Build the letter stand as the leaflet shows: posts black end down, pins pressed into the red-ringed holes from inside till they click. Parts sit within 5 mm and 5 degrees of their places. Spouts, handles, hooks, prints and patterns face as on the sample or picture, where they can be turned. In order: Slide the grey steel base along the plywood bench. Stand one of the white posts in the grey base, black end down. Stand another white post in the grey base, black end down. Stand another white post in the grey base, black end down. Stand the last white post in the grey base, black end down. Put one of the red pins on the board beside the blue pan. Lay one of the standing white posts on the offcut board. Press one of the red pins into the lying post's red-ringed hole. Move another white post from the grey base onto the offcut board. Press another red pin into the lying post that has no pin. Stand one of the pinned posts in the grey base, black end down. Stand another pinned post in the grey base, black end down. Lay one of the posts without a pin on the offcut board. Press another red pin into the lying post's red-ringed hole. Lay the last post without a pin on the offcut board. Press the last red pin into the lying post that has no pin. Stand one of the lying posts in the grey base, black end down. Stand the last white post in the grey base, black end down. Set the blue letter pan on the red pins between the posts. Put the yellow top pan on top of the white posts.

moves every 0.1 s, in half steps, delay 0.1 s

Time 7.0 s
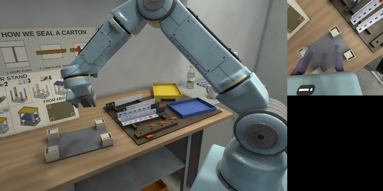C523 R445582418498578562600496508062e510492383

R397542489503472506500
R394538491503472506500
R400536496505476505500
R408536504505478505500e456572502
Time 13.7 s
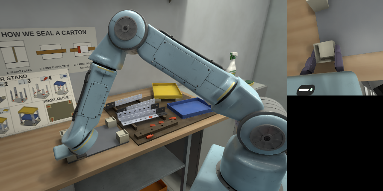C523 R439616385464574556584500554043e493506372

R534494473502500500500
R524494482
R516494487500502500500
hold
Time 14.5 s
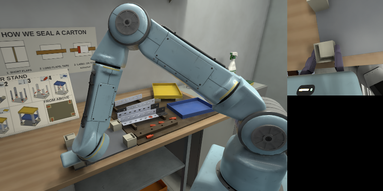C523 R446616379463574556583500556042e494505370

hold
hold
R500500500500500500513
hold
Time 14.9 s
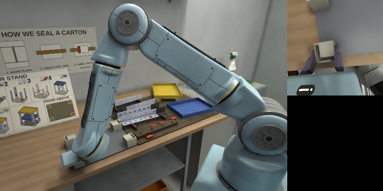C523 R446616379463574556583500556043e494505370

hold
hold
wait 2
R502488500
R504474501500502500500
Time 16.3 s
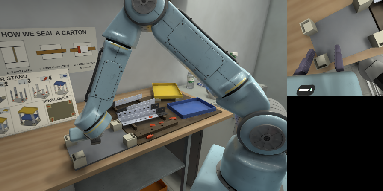C523 R455601392478573565595500532056e504493372

R546492562502540500500e513500530
R548494562502540500500
R545496560502538500500
R545498560502538500500
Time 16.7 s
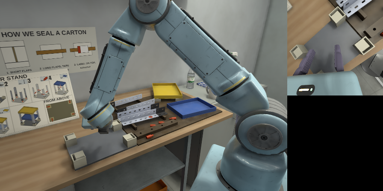C523 R465599406498572569600500503056e507492378

R547500560502538500500
R547502558502538500500
R545502556500538498500
R545502556500538498500
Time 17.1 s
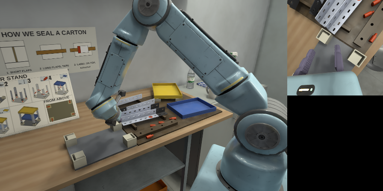C523 R475599419518571568597500474056e509494384

R547502556502538500500e514514538
R546502554502538500500
R544500554502538500500
R544498552500538500500
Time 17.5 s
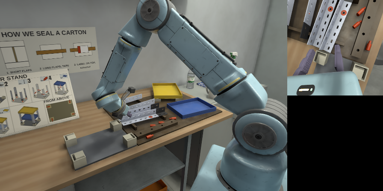C523 R485599431537571560585500448056e511496391

R543496548500538500500
R543494548500536498500
R539494547500536498500
R539496543500536500500
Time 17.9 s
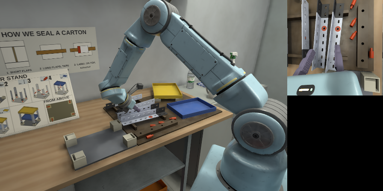C523 R496598444554571545564499423056e515500400

R531504534500528500500
R522514523502520500500
R512520512502512500500
R505520505500506500500
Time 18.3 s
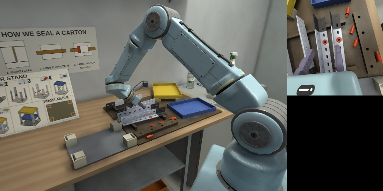C523 R502600450562571535549500413056e516503404

hold
R500504500
hold
hold
R500508502500498500464
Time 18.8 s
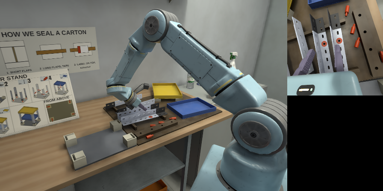C523 R503602451563571533547500411056e515505406

R500518502e500512512
R501530504500500500500
R499536506
R499528504
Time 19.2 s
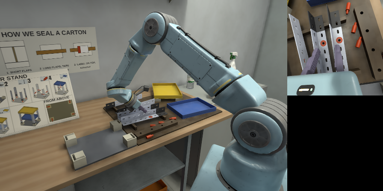C523 R503606451562571533547500412034e515507408

R499516504
hold
hold
hold
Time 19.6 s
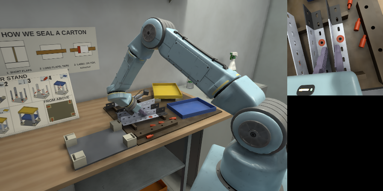C523 R502610452563571533547500412020e514511409

R500500500500500500480
hold
hold
hold
hold
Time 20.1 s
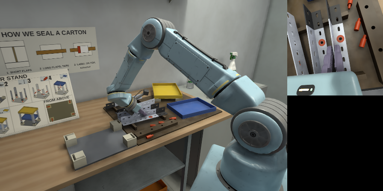C523 R502610452563571533547500412002e514511409

hold
hold
hold
hold
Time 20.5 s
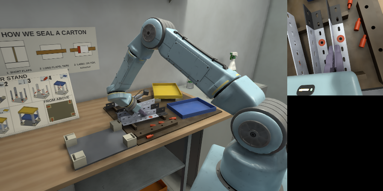C523 R502610452563571533547500412002e514511409

hold
R500490500
R498480498
R493466491496500501500
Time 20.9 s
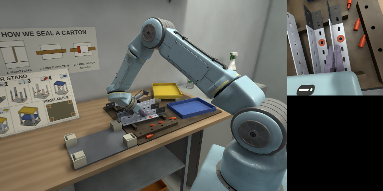C523 R502610452563571533547500412002e514510409

R483458482490498499500
R471460468482496499500
R461468453473494498500
R451476445467492499500
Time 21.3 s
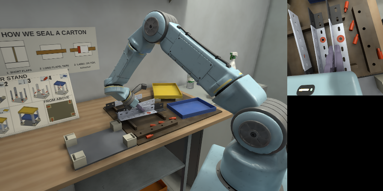C523 R499602448562573529548493413002e515506406

R449482441464490501500
R451486441464490501500
R453486442464488503500e496504501
R453484442464488505500e501504504
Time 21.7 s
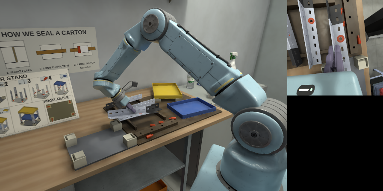C523 R488598436561578514555472421002e513505404

R456482446467488507500
R456480446467486509500
R456480446467486511500
R458480448467486511500
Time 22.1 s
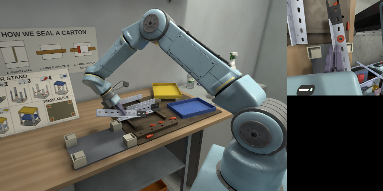C523 R478594424556583499564456437002e513505404

R460480449467484511500
R462482451467484511500
R463480453470484513500
R463480455470482515500
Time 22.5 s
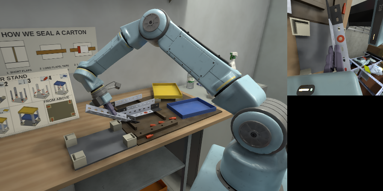C523 R470590412550585485574449457002e512506404

R467480456472482514500
R467480456472482514500
R465480457472480514500
R468480458472480514500
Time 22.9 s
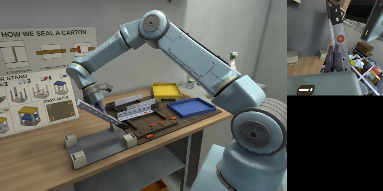C523 R462586402544586473584450479002e512507404

R470482458472480514500
R470482460472480516500
R470482460472480516500
R472482462474478516500
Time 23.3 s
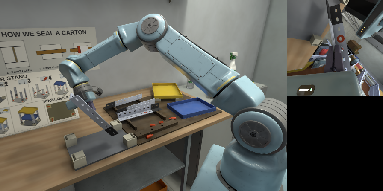C523 R455582393539584462591459503002e510510405

R472482462476478516500
R472482462474478516500
R472482464474478514500
R473484466476476514500
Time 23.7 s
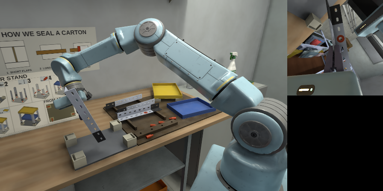C523 R448578384537579451593475528002e506515404

R473486466476476516500
R475488467476476516500
R478492471478478513500
R482502474483484511500
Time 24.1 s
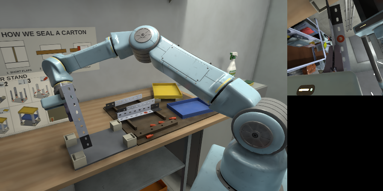C523 R442575376538574444587492548002e501521403

R487508482487488508500
R493512491493492505500
R497512496
R500508498
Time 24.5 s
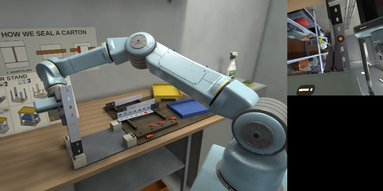C523 R440577373539571442583500555002e499524402

hold
hold
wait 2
R502502502
R502506502
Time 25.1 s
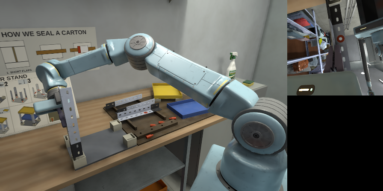C523 R439578373539572442583500555002e499524402

R500512502e501512508
R500518502
R500520502
R500518500
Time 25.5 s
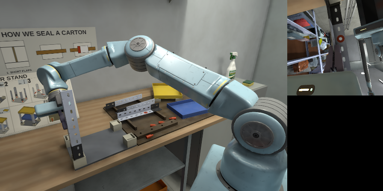C523 R440581373539571442583500555002e499527404

R502520500
R502518500500500500500
hold
hold
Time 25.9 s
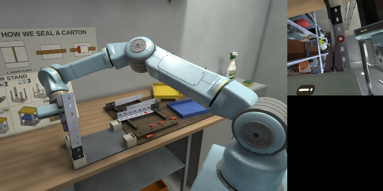C523 R440583374538572441583501555002e499527404

hold
R502518498
R502526498
R502538498502500502500
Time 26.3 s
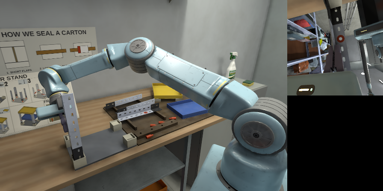C523 R440584374538572441583501555002e499528404

R500544498
R500540498
R500532498
R502522498
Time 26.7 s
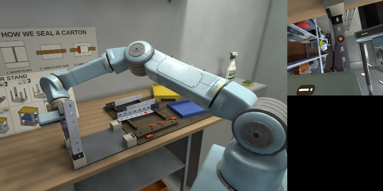C523 R440589373538572442584501555002e498531405

R500520498
R500512498
R500506500500500500500
R500504500
hold
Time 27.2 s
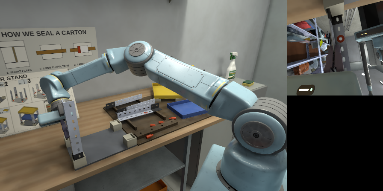C523 R440589373538572442584501555002e498531405

hold
R500500500
hold
hold
R498500500
R500498500
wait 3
R500500500500500500512
hold
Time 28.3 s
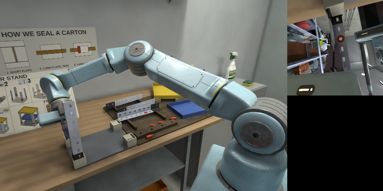C523 R440589373538572442584501555002e498530405

hold
hold
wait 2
R500502500
R500504502502500502500
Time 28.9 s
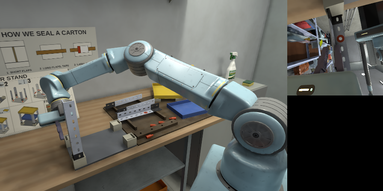C523 R440589373538572442584501555018e498530405

R499500510507500505500
R495492519513500508500
R490486528520500511500
R487484534526502512500
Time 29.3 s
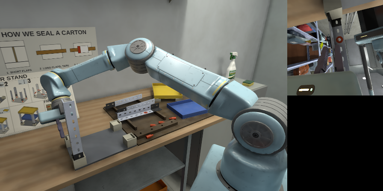C523 R439588376535577447584501555018e499528405

R494490541530506510500
R502498544529510504500
R513506547528516496500
R521514549529520492500
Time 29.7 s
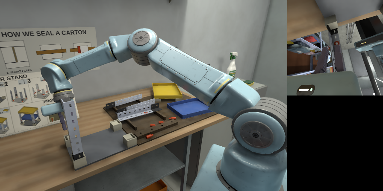C523 R439587386528589464587492548018e502519403

R530516550529522492500
R531516548529522490500
R532516550529522490500
R530516550527522490500
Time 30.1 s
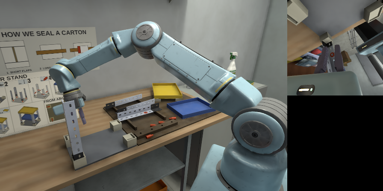C523 R444590396529593477592478532018e505515404

R532514554527524492500
R534514554527524492500e515488506
R536514553529524492500e513490506
R536514555529524492500
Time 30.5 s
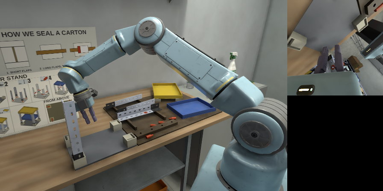C523 R452593408532594491594468509018e508512404

R536512553527522492500
R538510555527522494500
R541510559527524494500
R543510558525524494500
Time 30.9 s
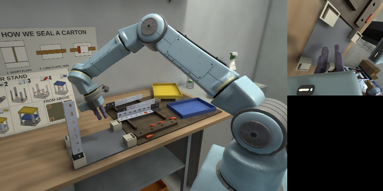C523 R460596420537593505592464484018e510509405

R543510558527524494500
R547508560527526494500
R547506560527524494500
R549504561528524496500e514496510
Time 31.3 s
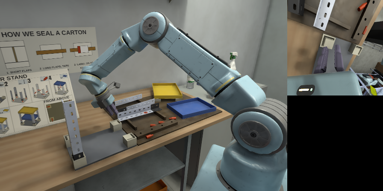C523 R470598433543589515585466460018e512508405

R553502559528524496500e516496514
R558504562528524496500
R558502562528524496500
R562500562528524496500
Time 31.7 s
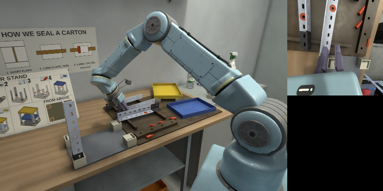C523 R482599446549584525575474439018e515507408

R566496563530524496500
R566494561528524498500
R569494559526522498500
R569498557526520498500e521500517
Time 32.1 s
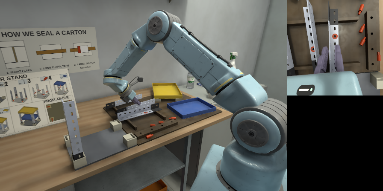C523 R496598460556577532561488422018e518506410

R559508546522518497500e517508520
R543516532516514498500
R525520519
R511520508504502499500
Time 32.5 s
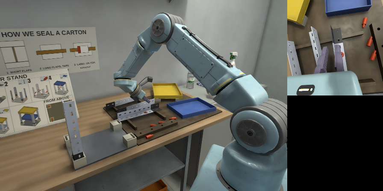C523 R508600469561571535551499414018e522507413

hold
hold
R500500500
hold
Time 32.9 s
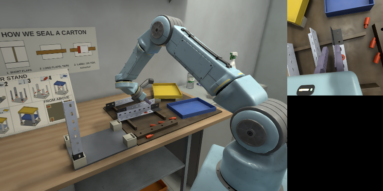C523 R509602470561571536551500414018e521509414

hold
hold
R498508500500500500503
R498518500
R498530502
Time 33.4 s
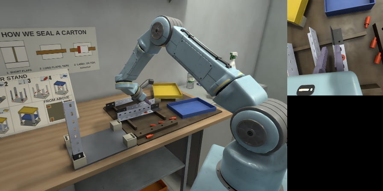C523 R508604470561571536551500414021e521510415

R499536504
R497530505
R497516505
R498506502
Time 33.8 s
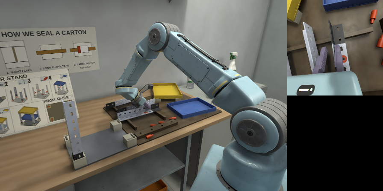C523 R508610471561571536551499414021e519514417

hold
hold
R500500500500500500479
hold
hold
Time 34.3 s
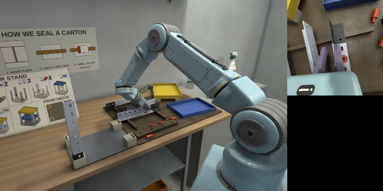C523 R508610471561571536551500414019e519515417

hold
hold
hold
hold
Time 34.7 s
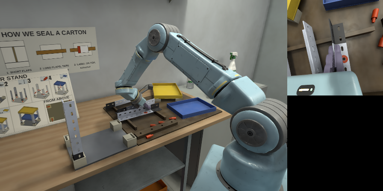C523 R508610471561571536551500414002e519515417

hold
R500490500
R500480498
R495466493497500505500
R488460486491500507500
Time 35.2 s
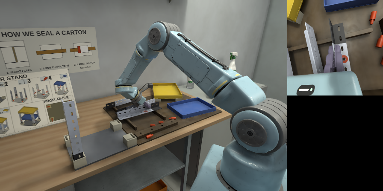C523 R508607470561571536551499414002e519514416

R476458475483498511500
R466466465478498515500
R457476458475498520500
R455484454471498522500
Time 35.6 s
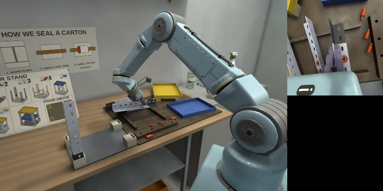C523 R502600464554580527552493415002e523506414

R449484453469498525500e528488512
R447484453471500524500e526494514
R444484452472500526500
R440484452474500528500
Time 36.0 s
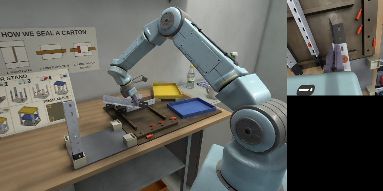C523 R491596454539592509555485418002e528503416

R438484452474502530500
R436486453474502530500
R432486453476502530500
R430484452478502531500
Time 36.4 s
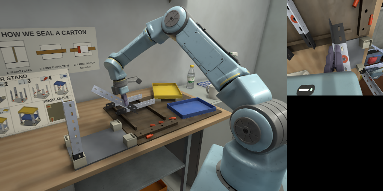C523 R476593442516598489559482421002e532504418

R428486452479504533500
R426486452481506533500
R424486453481506533500
R422488449483506535500e507524521
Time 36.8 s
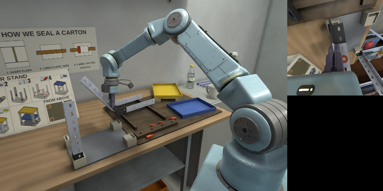C523 R462590433495597477561485422002e533505420

R420490449483508535500
R418490449485508535500
R415490448487508536500
R415494446487508536500
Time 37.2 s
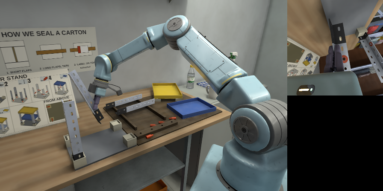C523 R444588422470589467560491421002e533510423

R415498444487510534500
R417502446489510532500
R431508456492508527500
R451516469495506521500
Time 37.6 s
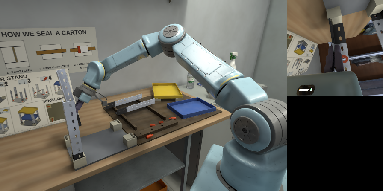C523 R426587410447576462557499418002e529518425

R473518482
R488516490499502504500
hold
hold
